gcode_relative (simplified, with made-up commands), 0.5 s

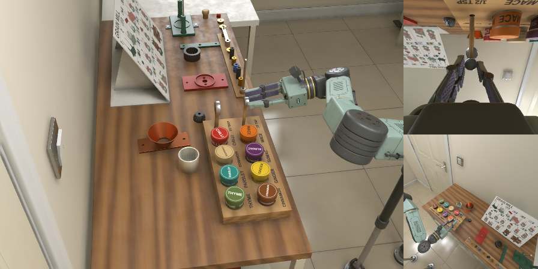R 606 -366 980, 93 -30 -21, 30 95 -2, 26. Base. Camera 1145 501 1817, -29 -66 -70, -92 39 1

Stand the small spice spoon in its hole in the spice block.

G91 G1 X0.1 Y-0.1 Z-6.8 A0.0 B0.0 C0.0 S18.2
